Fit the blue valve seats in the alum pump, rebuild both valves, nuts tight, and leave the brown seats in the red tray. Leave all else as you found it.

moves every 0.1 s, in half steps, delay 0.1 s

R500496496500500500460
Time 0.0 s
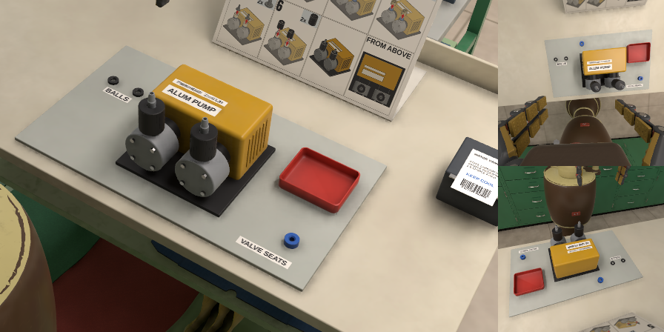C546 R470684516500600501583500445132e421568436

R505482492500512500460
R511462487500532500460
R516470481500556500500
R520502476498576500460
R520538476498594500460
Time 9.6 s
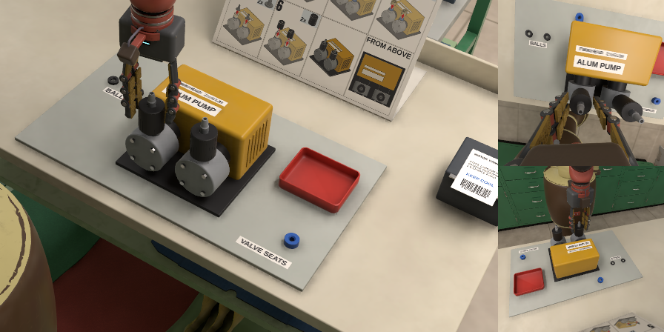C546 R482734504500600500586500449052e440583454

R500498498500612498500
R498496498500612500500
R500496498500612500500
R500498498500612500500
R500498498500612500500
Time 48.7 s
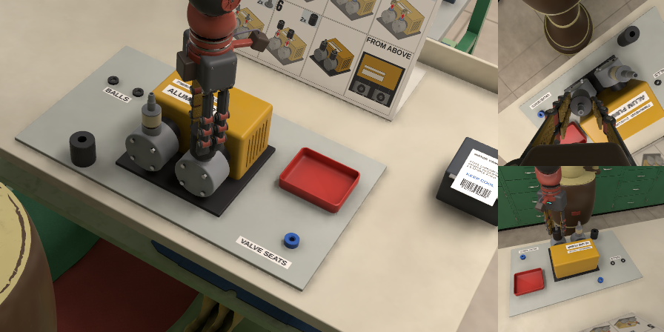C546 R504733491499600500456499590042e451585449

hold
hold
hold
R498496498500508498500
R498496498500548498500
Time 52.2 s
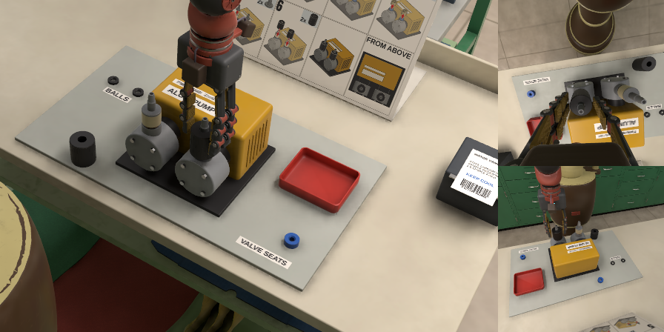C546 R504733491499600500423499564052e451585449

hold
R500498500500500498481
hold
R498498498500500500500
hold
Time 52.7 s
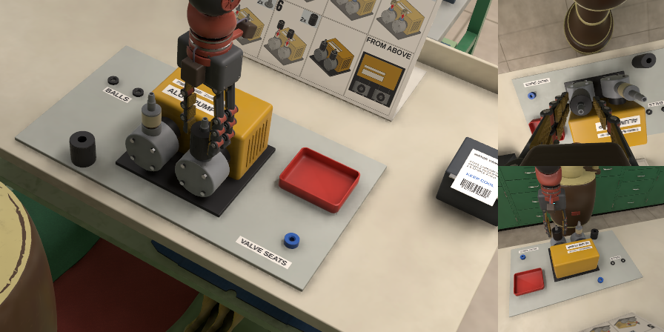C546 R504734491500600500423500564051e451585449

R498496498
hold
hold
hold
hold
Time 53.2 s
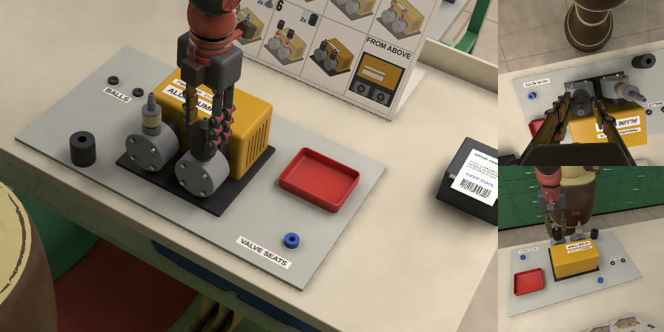C546 R504734491500600500423500564042e451585449

hold
R498496500500474500500
R498496500500430500500
R498496498500400500500
R498496500500390500500
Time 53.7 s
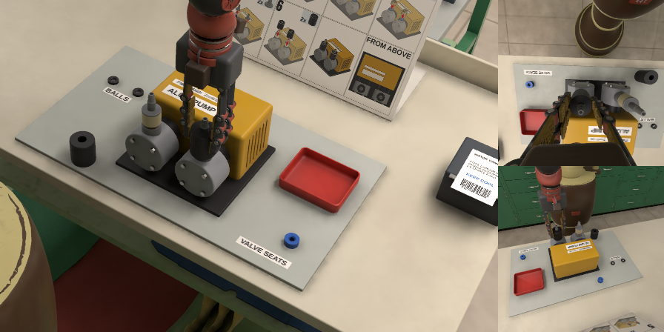C546 R504734491500600500406500535042e451585449

R498496500500388502500
R498496500500386502500
R498496500500386502500
R498496500500388502500
R498496500500388502500
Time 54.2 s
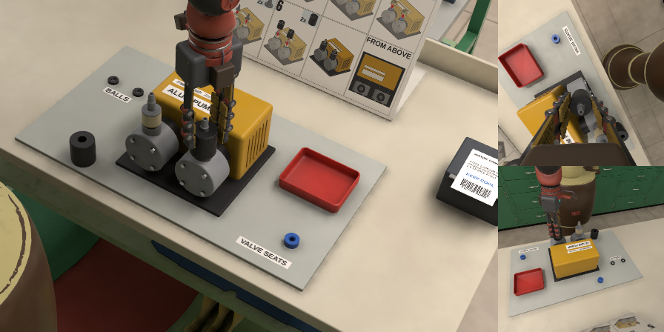C546 R504733491501600500430500429042e450585449

R498496500500388502500
R498496500500388502500
R498496500498388502500
R498496500498388502500
R496496498498388502500
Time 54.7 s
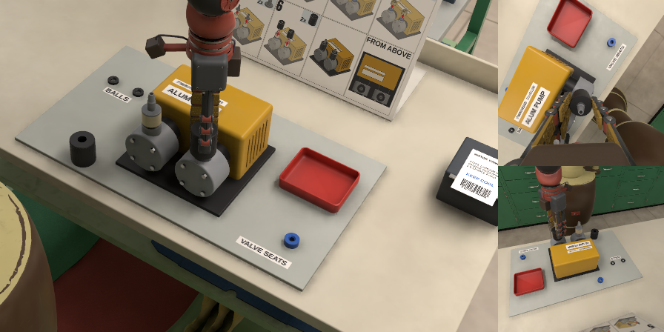C546 R505733491501600501516500401042e450585449

R496496498498386502500
R496496498498386502500
R496496498498388502500
R496496498498388500500
R496496498498388500500
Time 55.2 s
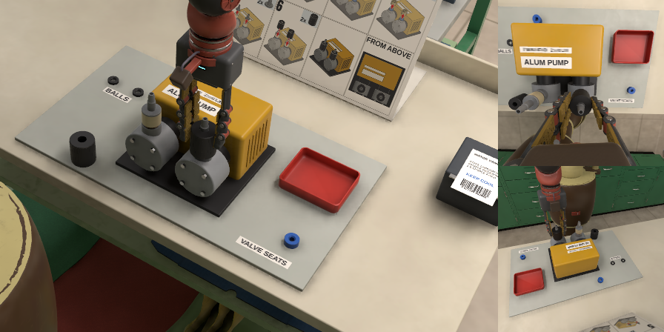C546 R505733491500600501593500464042e450585449

R498496498498388500500
R498496498500388500500
R498496498500388500500
R498496498498386500500
R498496498498386500500
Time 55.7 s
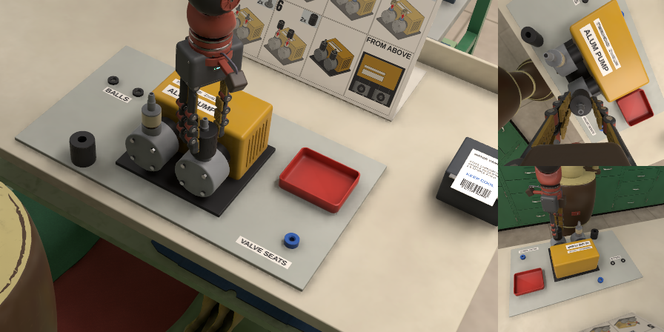C546 R504733491500600501571500571042e450584449

R498496498500388500500
R498496498500388500500
R498496498498388500500
R498496498500388500500
R498496498500412500500
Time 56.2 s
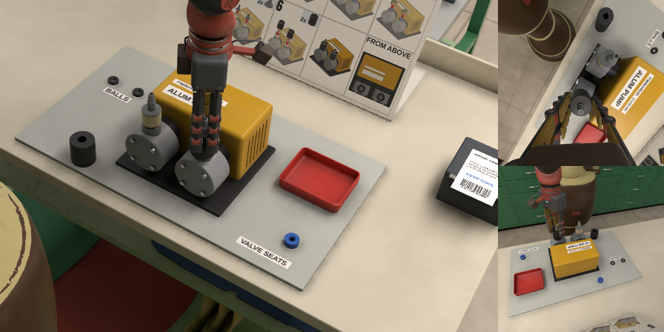C546 R504733491500600501485499599042e450584449

R498496498498456500500
hold
hold
R498496498500500500510
hold
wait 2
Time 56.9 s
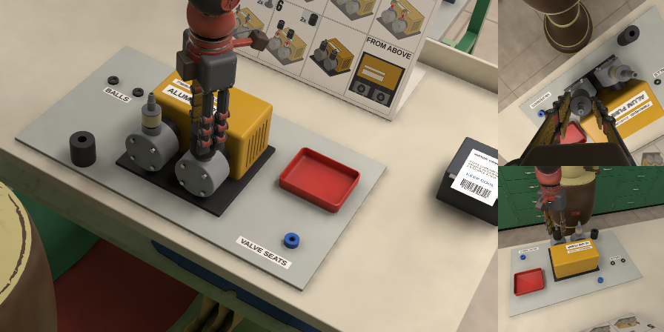C546 R504733491500600501456500590042e450584448

hold
hold
hold
R500498500
R500498500500508500500
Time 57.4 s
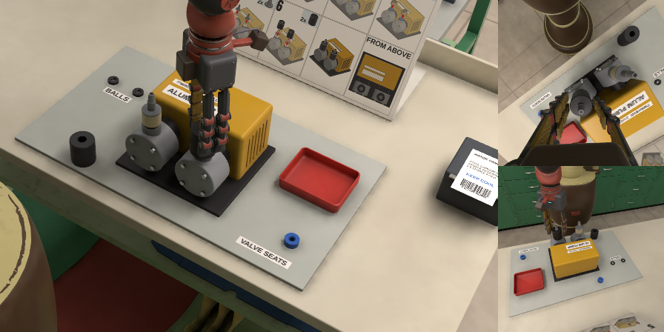C546 R504733491500600500456500590052e450584449

R498496500500546500500
R498496498500586500500
R498496498500606500500
R498498498500610500500
R500498500498612498500
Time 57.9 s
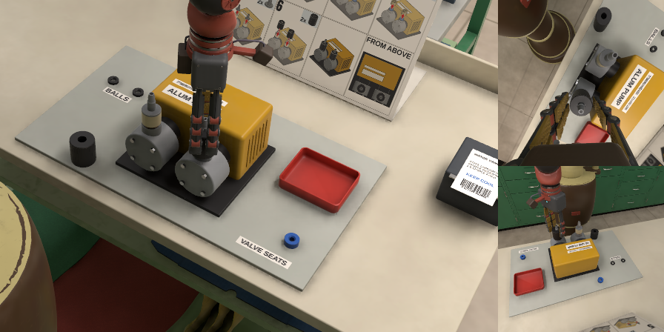C546 R504733491500600501518500598052e450584449

R500498498498612498500
R498496500500610500500
R498496498500602500500
R498496498500564500500
R498496498500524500500
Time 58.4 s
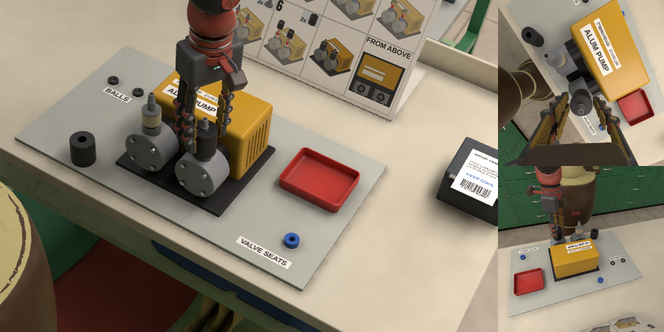C546 R504733491500600500591500541052e450585449

hold
hold
R498498500500498500481
hold
hold
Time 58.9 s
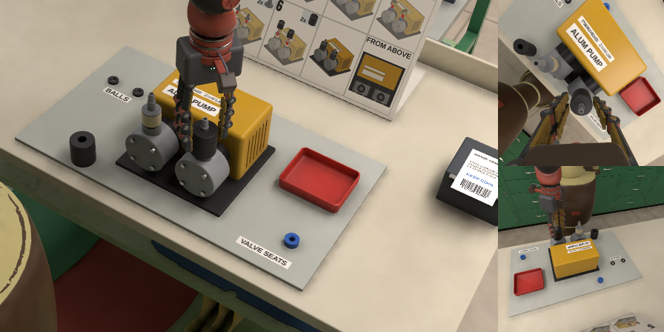C546 R504733491500600500593500537052e450585449

hold
hold
hold
hold
hold
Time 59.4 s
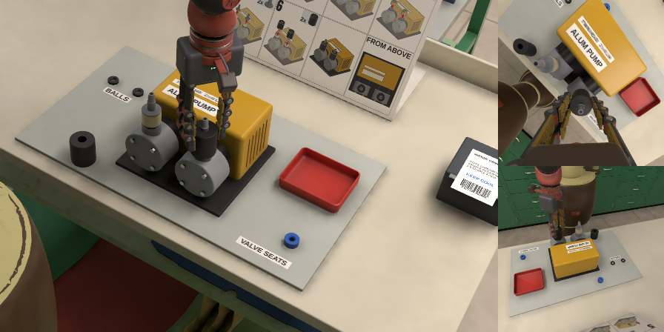C546 R504733491500600500593500537043e450585449

hold
hold
R498496498500494500500
R498496498500456500500
R498494498500414500500
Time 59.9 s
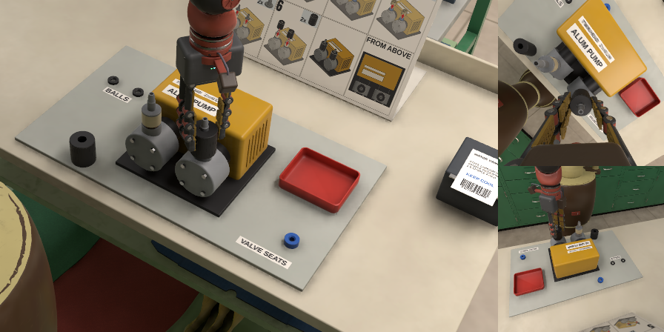C546 R504733491500600500592500539042e450585449

R498494498500392500500
R498494498500390500500
R498492498500390500500
R498492498500390502500
R498490498500388502500
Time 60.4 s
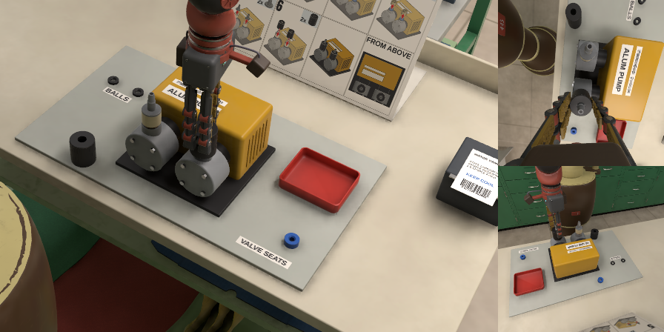C546 R504733491500600500515500599042e450584449

R498490498500396502500
R498490498500436500500
R500496500500476500500
R500498500
hold
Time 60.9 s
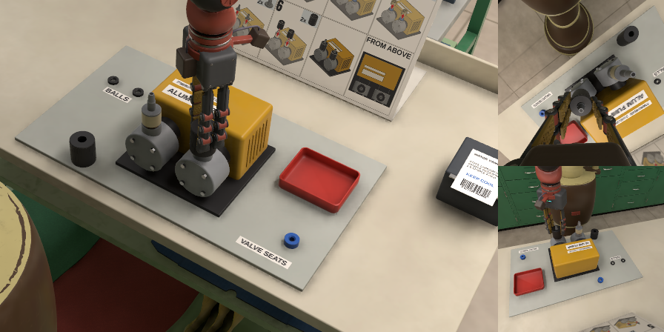C546 R504732491500600500457500590042e450584448

R498494498502504500500
R498472498502516500500
R498446498500534500500
R498426498498562500500
R500420498498584500500
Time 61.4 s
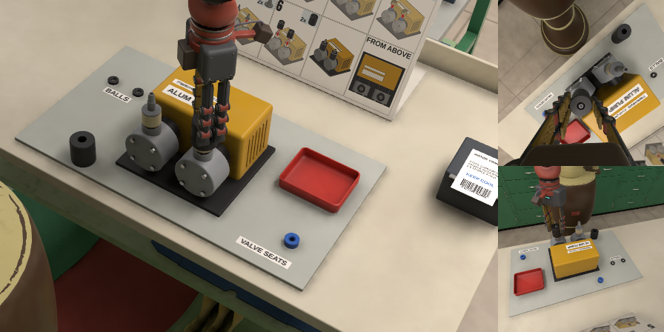C546 R504725491500600500473500596042e445580445

R512422499500596500500
R526434496500600500500
R551470492500602500500
R571508492498604500500
R579538491498608500500
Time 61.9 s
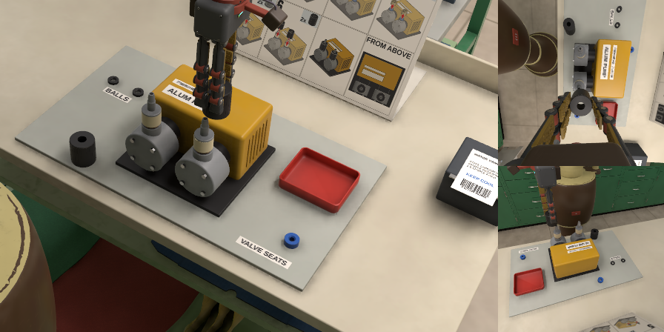C546 R510710490500600501551499586042e443577441

R575550490500610498500
R563560489500610496500
R553566490500610496500
R547572492500610496500
R541576493500604498500
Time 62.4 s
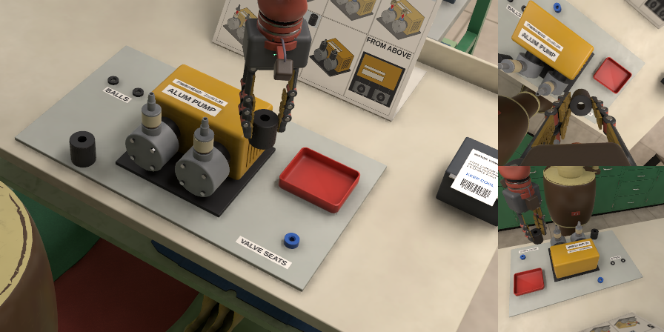C546 R529725488499600500600501501042e461587447

R522584496500570498500
R506590499500534498500
R496576500
R492552499
R494528499
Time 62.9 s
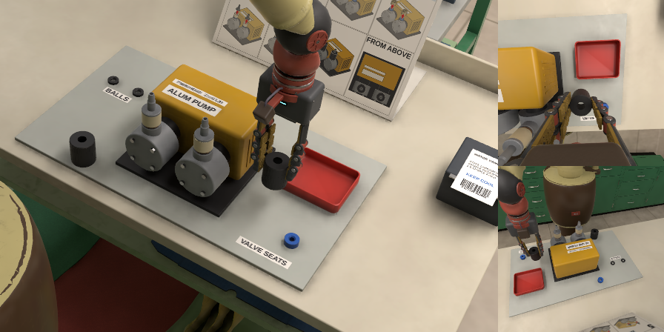C546 R536747487499600500586501449042e474601453

R496514500500500498500
R496506500
hold
R498498500
hold
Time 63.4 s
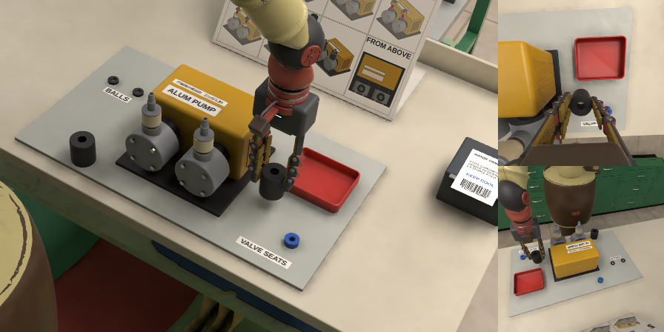C546 R535752487500600500586500449042e476603454

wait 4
R496494500
hold
hold
hold
R498518500
R498538500
